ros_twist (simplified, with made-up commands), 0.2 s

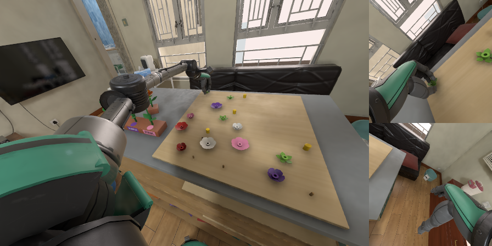R 482 -323 1134, 0 0 -100, 100 0 0, 96, tips 15 -12 123, 21 106 124, 4 106 125, -13 107 122, -28 104 102. L 726 498 878, 9 1 -100, -99 -11 -9, 14, tips 15 -32 125, 24 -61 126, 6 -62 126, -10 -40 64, -21 -39 58. Base. Head 45 30. Camera 165 64 1217, 49 61 -62, 69 -71 -16

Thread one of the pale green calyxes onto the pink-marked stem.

right_twist: {linear: {x: 0.000, y: 0.000, z: 0.000}, angular: {x: 0.00, y: 0.00, z: 0.00}}
right_gripper: {position: 0.096}
right_thumb: {thumb_x: 0.000, thumb_y: 0.000, thumb_z: 0.000}
right_index: {index_x: 0.000, index_y: 0.000, index_z: 0.000}
right_middle: {middle_x: 0.000, middle_y: 0.000, middle_z: 0.000}
right_ring: {ring_x: 0.000, ring_y: 0.000, ring_z: 0.000}
right_little: {little_x: 0.000, little_y: 0.000, little_z: 0.000}
left_twist: {linear: {x: -0.002, y: 0.004, z: 0.023}, angular: {x: 0.00, y: 0.00, z: 0.00}}
left_gripper: {position: 0.000}
left_thumb: {thumb_x: 0.000, thumb_y: 0.000, thumb_z: 0.000}
left_index: {index_x: 0.000, index_y: 0.000, index_z: 0.000}
left_middle: {middle_x: 0.000, middle_y: 0.000, middle_z: 0.000}
left_ring: {ring_x: 0.000, ring_y: 0.000, ring_z: -0.008}
left_little: {little_x: -0.004, little_y: 0.000, little_z: -0.007}
cmd_vel: {linear: {x: 0.000, y: 0.000}, angular: {z: 0.00}}
head: {pan: 0.00, tilt: 0.00}
